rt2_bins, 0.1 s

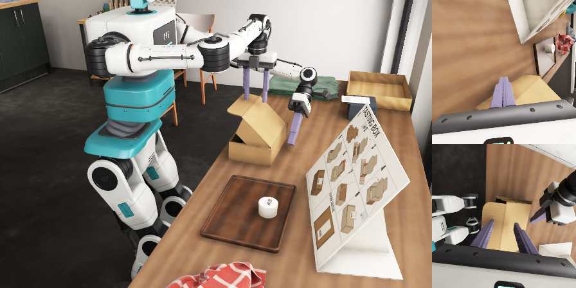R 438 96 185, 0 0 -100, 99 -16 0, 57. L 580 62 37, -15 -64 -75, -20 -72 66, 0. Base. Camera 608 -1210 685, -21 86 -47, 97 23 -1

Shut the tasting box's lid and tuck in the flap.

0 126 126 128 128 128 122 142 126 125 127 126 130 128 245 128 128 128
